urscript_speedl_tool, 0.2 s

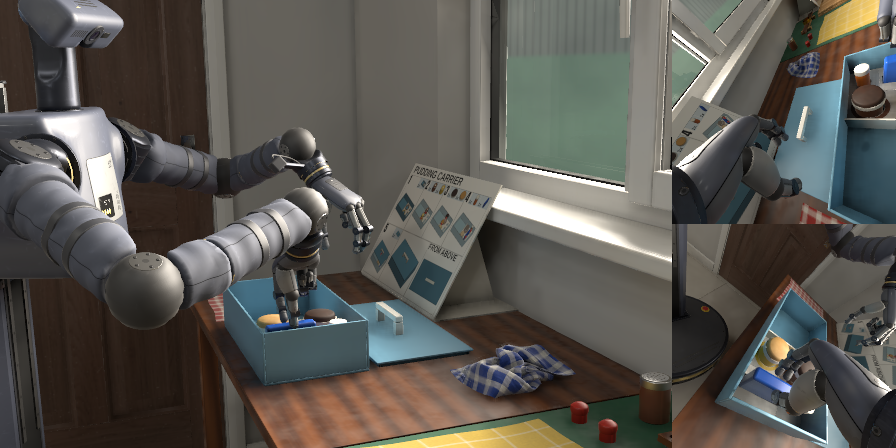R -87 411 1325, 5 100 2, -27 0 96, 21, tips 14 27 125, 24 63 126, 6 64 125, -11 43 56, -22 42 51. L 1 353 1608, 1 100 0, -86 1 52, 60, tips 15 -9 124, 24 -84 125, 6 -84 126, -10 -40 66, -21 -39 60. Base. Camera 508, -1 19 98, 100 3 0

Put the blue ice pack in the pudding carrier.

speedl(in_tool([-0.022, 0.021, -0.137, 0.01, 0.00, 0.24]), a=5) # right
rq_move(187) # right
set_thumb([0.001, -0.019, 0.001]) # right
set_index([0.001, 0.019, 0.001]) # right
set_middle([0.000, 0.013, 0.001]) # right
set_ring([0.000, 0.000, 0.000]) # right
set_little([0.000, 0.000, 0.000]) # right
speedl(in_tool([-0.002, -0.030, 0.031, 0.02, 0.00, -0.32]), a=5) # left
rq_move(94) # left
set_thumb([0.000, 0.000, 0.000]) # left
set_index([0.000, 0.000, 0.000]) # left
set_middle([0.000, 0.000, 0.000]) # left
set_ring([0.000, 0.000, 0.000]) # left
set_little([0.000, 0.000, 0.000]) # left
set_base([0.000, 0.000, 0.00])
